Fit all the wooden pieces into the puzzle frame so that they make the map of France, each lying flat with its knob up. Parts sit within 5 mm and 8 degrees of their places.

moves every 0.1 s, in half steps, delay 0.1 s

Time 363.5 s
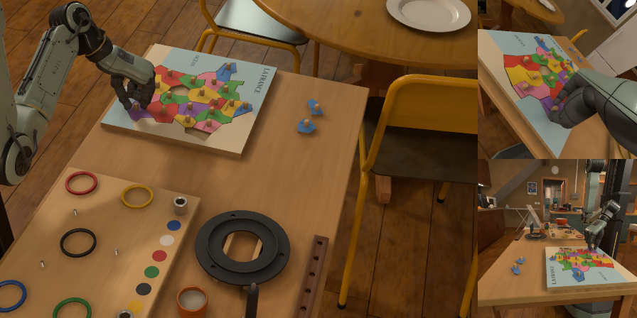C543 R449746557499600497600501506008t520537649i521574650m508553579r486550571e398712473

R500480500m500499507r500499507
R509466501500502500500i499501500m500501505r500499506
R529458502500506500500r500499505
R560464503500512500500m499500503
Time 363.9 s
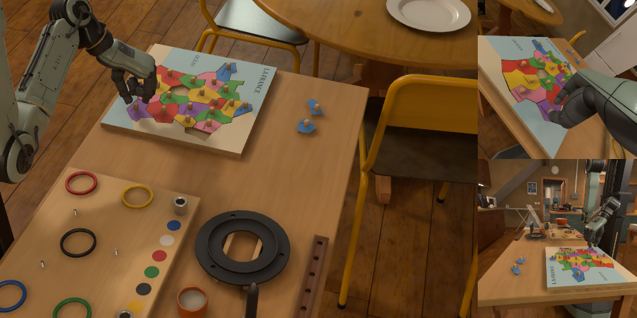C543 R450740557499600498600501505008t520537649i521576650m508553586r486549578e398713474

R594480506498518499500m499500502
R616492508499520497500m500500502
R623498508501522498500m500500502
R626500507501522498500
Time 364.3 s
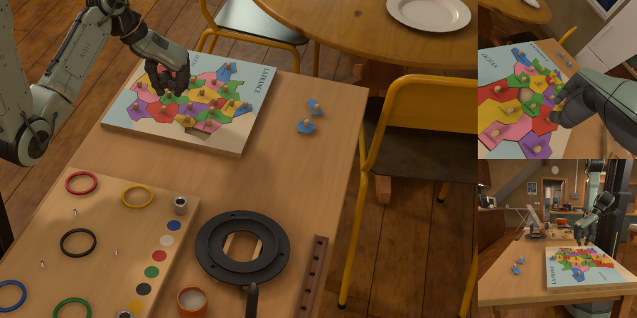C543 R475737559499600498599501489009t520537649i521576650m508553589r486549580e405712491

R626500507501522498500
R625500509499522497500
R625500509500522496500
R628500508502520497500
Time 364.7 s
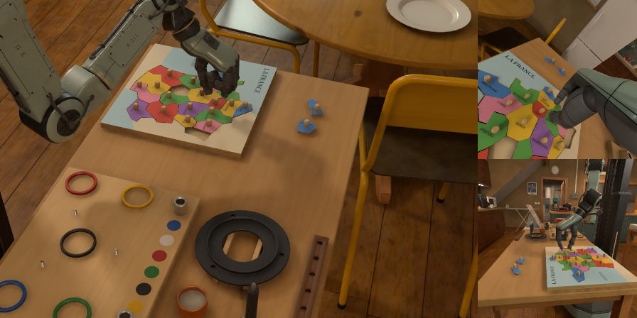C543 R503737561499600498596501472009t520537649i521576650m508553589r486549580e420708505

R626500507501520498500
R623500508500522496500
R616500508500520496500
R607500507501518498500
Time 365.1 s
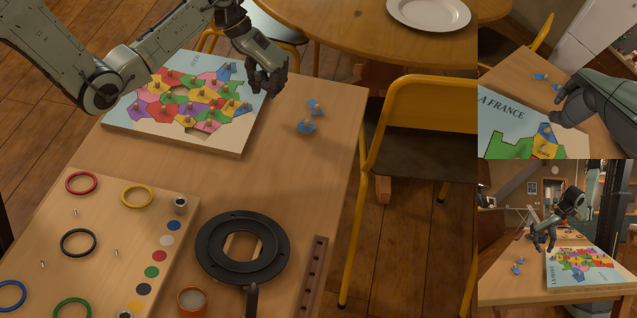C543 R531737563499600499591501458009t520537649i521576650m508553589r486549580e439698516

R598500506502518497500
R591500506500516496500
R577504506499512497500
R562510507501510498500
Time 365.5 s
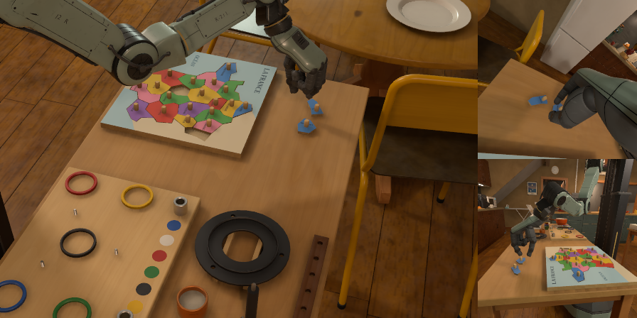C543 R551737564499600499585500447009t520537649i521576650m508553589r486549580e455685524

R542516505502508497500
R522520502502506497500
R509520501
R502516501
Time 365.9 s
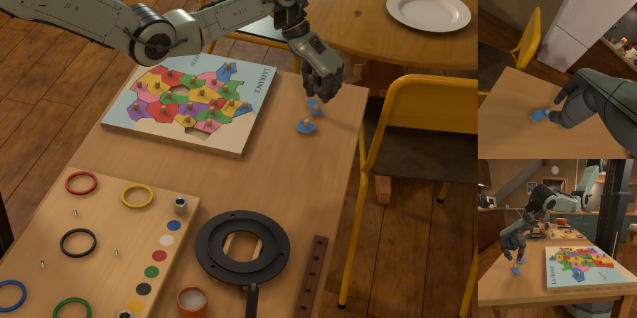C543 R557741564500600500582500443009t520537649i521576650m508553589r486549580e461678527

R499510502
hold
R500500500
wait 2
R500510500
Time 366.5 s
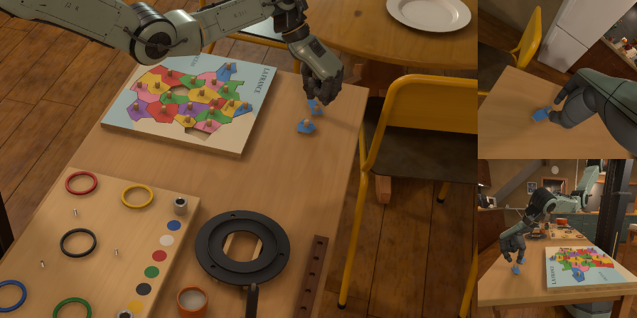C543 R557742564500600500582500443009t520537649i521576650m508553589r486549580e461678527

R500518500
R501520498
R501520498t500502500i500499500
R498516499t500505500i501496500
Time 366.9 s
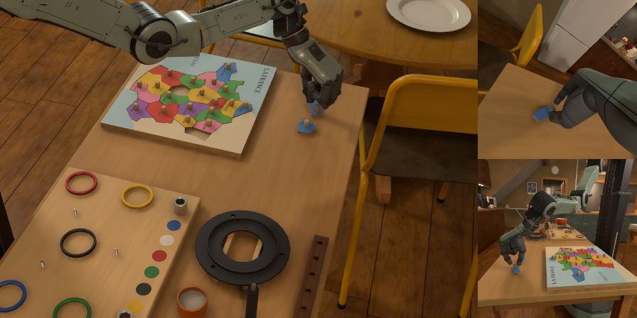C543 R558746564500600500582500443008t520537649i521576650m508553589r486549580e461678527

R499508502
R500504500t500505500i501496500
Rt500504500i500496500
Rt500504500i500496500
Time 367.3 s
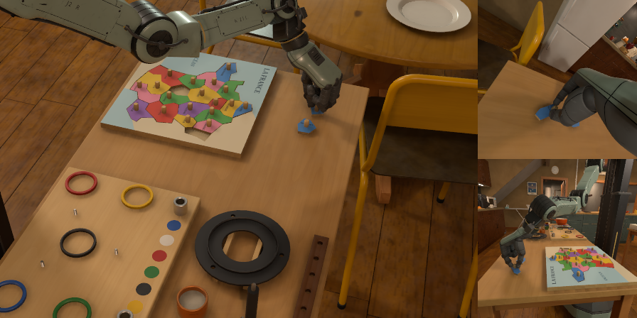C543 R557748564500600500582500443001t520542649i522572650m508553590r486549580e461678527

Rt500501499i500499499
R500498500t500505498i500495498m500500498r500500499
R500488500t500509497i501492497m500500496r500500496
R499474502t501510497i502491497
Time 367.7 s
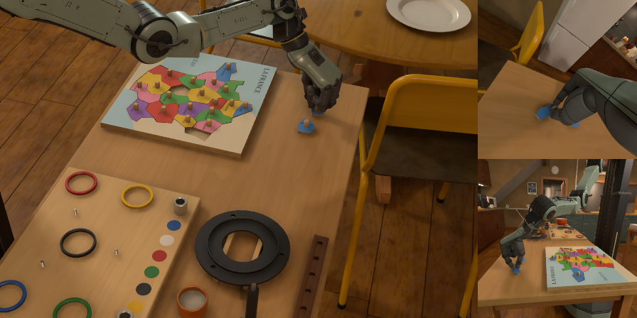C543 R558747564500600500582500443000t520543648i521570650m508553588r486549579e461678527

R496462500498496499500m500500496r500500496
R491456496498490499500m500500496r500500497
R479458491498486499500m500500496r500500497
R468462487498484499500m500500496r500501497
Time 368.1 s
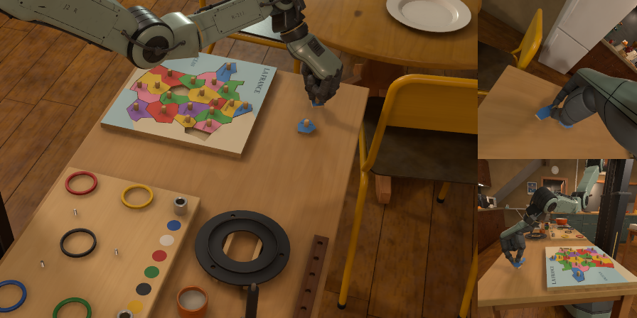C543 R556739564501600500585499448000t520544648i522570650m508553583r486549574e457683524

R455474481500482500500
R442486475500480500500m500500497r500501497
R435494472498478499500m500500497r500501497
R429498471498476499500
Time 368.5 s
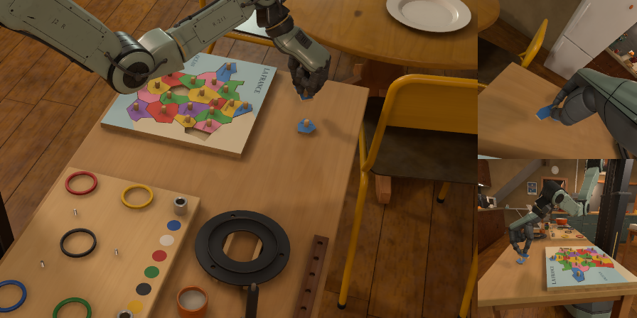C543 R545734559502600499592498461000t520544648i522570650m508553579r486550570e445695515

R421500468500474500500m500501497r500501498
R412502463502470501500
R404502460501468503500
R398502458499466502500
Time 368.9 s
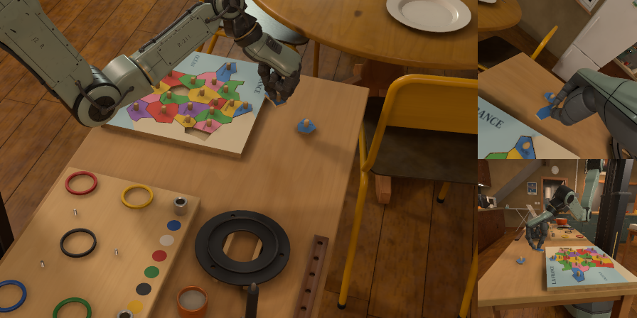C543 R527733552503600500598497481000t520544648i522570650m508554576r486551568e427707502

R392502457500464500500
R392504457501464503500
R398504458501466503500
R412510463501470503500
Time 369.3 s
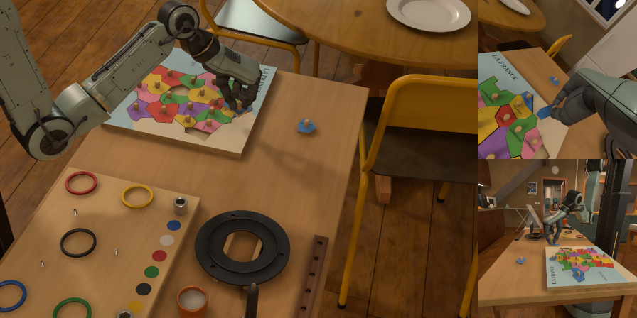C543 R503733542503600501600497508000t520544648i522570650m508554575r486551568e406712486

R430520469501476503500
R451530480501482503500
R475534491501486503500
R491530496500492500500
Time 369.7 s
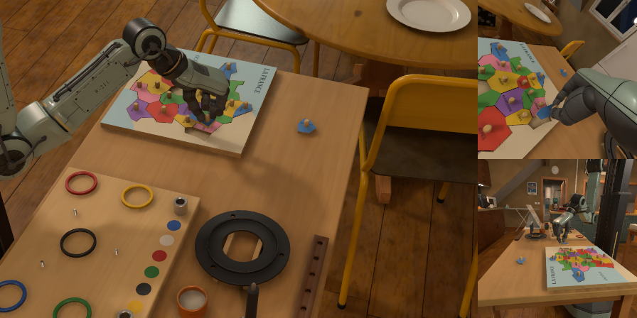C543 R490738536502600502597497525000t520544648i522570650m508554575r486551568e394712477

R497522498
R500512500
hold
hold
